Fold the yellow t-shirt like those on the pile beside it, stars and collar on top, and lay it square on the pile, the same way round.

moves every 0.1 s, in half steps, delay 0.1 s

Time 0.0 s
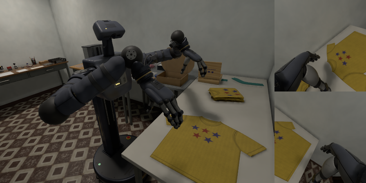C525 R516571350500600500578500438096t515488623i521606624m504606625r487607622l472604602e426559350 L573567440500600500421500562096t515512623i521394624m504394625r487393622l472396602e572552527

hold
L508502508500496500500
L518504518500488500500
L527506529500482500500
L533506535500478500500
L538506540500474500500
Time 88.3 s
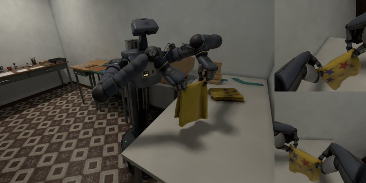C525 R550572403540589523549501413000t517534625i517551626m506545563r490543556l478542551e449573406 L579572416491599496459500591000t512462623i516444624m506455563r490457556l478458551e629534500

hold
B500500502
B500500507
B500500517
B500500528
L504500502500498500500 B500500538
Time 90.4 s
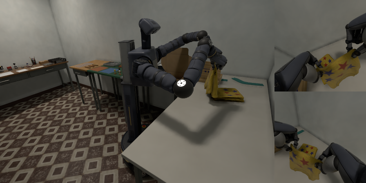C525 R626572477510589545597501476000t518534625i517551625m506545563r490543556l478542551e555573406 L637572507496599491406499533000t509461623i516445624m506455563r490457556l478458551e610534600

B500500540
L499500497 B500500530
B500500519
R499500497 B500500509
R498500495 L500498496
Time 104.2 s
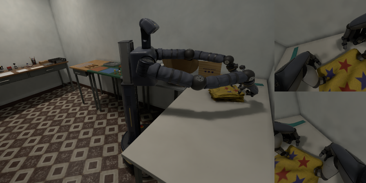C525 R684624476493587549599514491026t515518624i515575625m506543573r490540566l479539559e584583444 L689624508485599492403486518025t515481624i515426625m506456574r490459565l478460558e613566570

R506500500498500495500 L504500500498500495500r500501501
R506500500500500496500 L506500502500500496500l501500501
R505500498500500496500 L506500500500500496500
R504500500500500496500 L504500500498500495500
R504500500 L503500499l500501501
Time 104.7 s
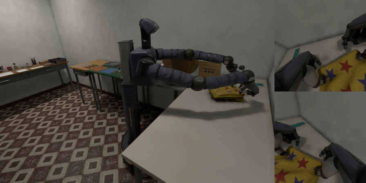C525 R685624475496587548599509491025t515519625i515574625m506543574r490540566l479539559e583584443 L691624508489599492402490518025t515481624i515426625m506456574r490460566l479460559e613566571

R504500502499500497500 L504500502499498497500
hold
L502500501
hold
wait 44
R500490500t500492500i500508500 L500490500t500509500i500491500
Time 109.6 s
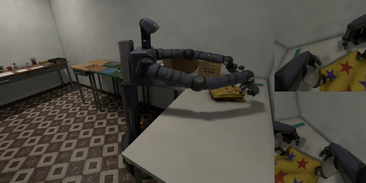C525 R685624475498588548599508491025t515519625i515574625m506543574r490540566l479539559e583584443 L691624508491599491402492517025t515481624i515426625m506456574r490460566l479461560e613566572

R500480500498502499500t500483500i500517500 L500480500t500517500i500483500
R499472497496502498500t500476500i500524500 L497470501501500498500t500524500i500476500
R496470494496502500500t501479499i500520499 L496468500t500522500i500480499
R493466491496502500500t500484498i500513499 L496464500503500499500t500515499i500486498
R492464488496502498500t500492498i500507498e499494487 L494462500503500499500t500508498e500470506
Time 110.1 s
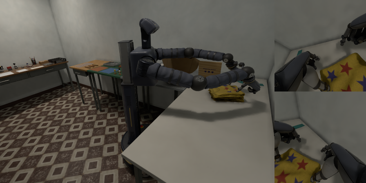C525 R685618474499589546599507489063t515494625i515600625m506543574r490540566l479539559e583582440 L691618508491599491402493517065t515508624i515399625m506456574r490460566l479461560e613563573

R489464485496502498500i500504499e494486474 L491458501t500503499e498466510
R484464480496502500500e490480466 L488456502501498498500
R482462475494502500500 L484454502503498497500
R478460474494502500500 L482452501
R474462468496502500500 L480452502503500499500
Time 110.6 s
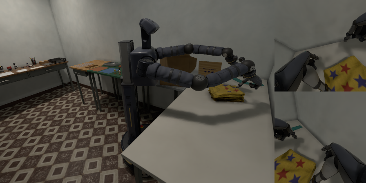C525 R681608469500591542599506487072t515488623i515606624m506543574r490540566l479539559e581579433 L688606508494600494401495516072t515513623i515396624m506456574r490460566l479461560e613555576

R472462464496502500500 L476452501501500498500
R469462461494504498500 L473452502502500496500
R465464459494504498500 L471454503
R461468458494502500500 L467456501503498499500
R459470457494502500500 L465458501503498499500
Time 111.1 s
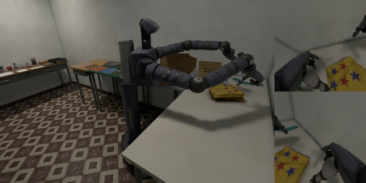C525 R672598458503593536599504483072t515488623i515606624m506543574r490540566l479539559e573576420 L680592509496600495401497515072t515513623i515396624m506456574r490460566l479461560e612546582

R459474459494502500500 L464462502503500499500e493470517
R457478458496502500500 L464464504503500499500e490466518
R456480460496502500500e463490459 L461468505503500499500
R453482461496504500500 L460470503503500499500
R454484464494502500500 L462474504503498499500
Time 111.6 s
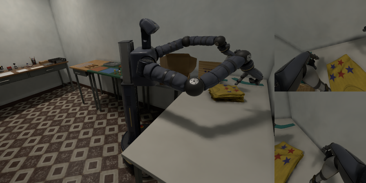C525 R660592447504595532598502480072t515488623i515606624m506543574r490540566l479539559e563574409 L670583510498600498401498515072t515513623i515396624m506456574r490460566l479461560e610539587

R457488467494502500500 L464478504
R460490470496502500500 L464484504503500499500
R461494475497502501500 L465486505
R462496478496502500500 L468488504501500498500
R465496481 L470492505
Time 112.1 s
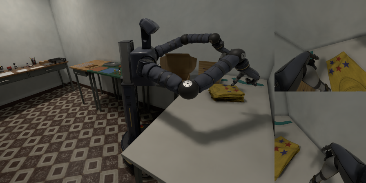C525 R649590439505596527598501478072t515488623i515606624m506543574r490540566l479539559e554574402 L661579511500600499401500514072t515513623i515396624m506456574r490460566l479461560e608535591

R469496485498502499500 L474494504503498499500
R475498487498502499500 L479494504
R484500491 L487498501
L495500502
hold
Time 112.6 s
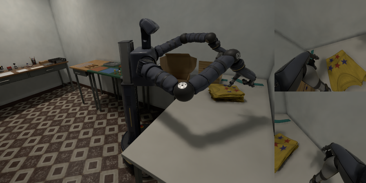C525 R644589436506596526597500477072t515488623i515606624m506543574r490540566l479539559e549574398 L656578512500600500401500513072t515513623i515396624m506456574r490460566l479461560e607534593

hold
hold
hold
hold
R499498502
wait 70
R499508513498500499500t500512502i500493502 L500510506t500487501i500507501
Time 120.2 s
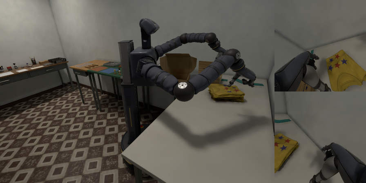C525 R644589436506596526597500477072t515488623i515606624m506543574r490540566l479539559e549574399 L656578512500600500401500513072t515513623i515396624m506456574r490460566l479461560e607534593

R497516527497500497500t500516502i500489502 L501520513t500483501i500512501
R499522539496500494500t500514501i500489501 L502528520t500485501i500512501
R500524541496500494500t500510500i500488500 L503530525499500502500t500487500i500507499
R499526543496500494500t500508499i500490499 L501534524t500487500i500508499e499512523
R498530542494500493500t500511500i500489500 L503538525t500488500i500510500e499512523
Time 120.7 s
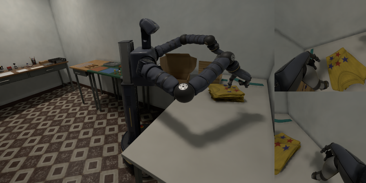C525 R644594444510597523597495477046t515506625i515590626m506543574r490540566l479539559e550577400 L656584516499600500401499514044t515492624i515410626m506456574r490460566l479461560e608537598

R499532545494500493500t500511500i500488500 L502540527501500503500t500489500i500511500e499516523
R498534547495500491500t500511500i500487500 L501544529t500491500i500512500e498520525
R498536547495500491500t500509500i500488500 L501546529t500493500i500512500
R499538545495500491500t500507500i500495500e509516510 L502546527t501495499i501507499m500500499l500500499
R499538543493502491500t500502500i500497500 L503546525499500502500t500501500i500503500m499500500l500499500
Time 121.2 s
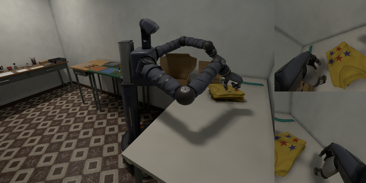C525 R644603456517597518597487477021t515521625i515571625m506543574r490540566l479539559e552582403 L657596523498600500401498514020t515477624i515428626m506456574r490460566l479461560e607542604

R498540540493502491500i500498500 L503550525t500498499i500506499
R498540536493500491500t501505499i501492499m500500499r500501499l500500499 L502552522501500503500t500488498i501515497m500500498r500499498l500499498
R499540534493500491500t500503499i500498499m500500501r500501500l501500500 L502552522t500498500i500502500m501500500r500499500l501500500
R498540530495500491500t500501500i499501500m500500501l500500501 L501550518t501492499i501506499m500500499r500500499l501500499
R498540525495500491500r500500501 L502550516499500502500t500506502i499492502m500500502r500500501l500501501e500520511
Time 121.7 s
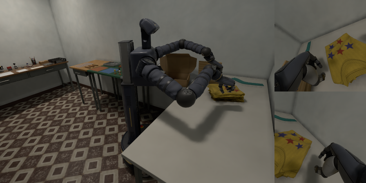C525 R644614466525596511595478478014t515526624i516567625m506543574r490541566l479539559e555589407 L658609529496600501401496514009t515471623i516437624m507457573r490459565l479460559e607550609

R498538521493500491500 L501548513i499494501e500514504
R499536517495502491500 L502548512501500503500r500500501e501516503
R498536514 L501546507
R501532509499500497500 L502542505500500500500t500501500
R499532508 L498540504
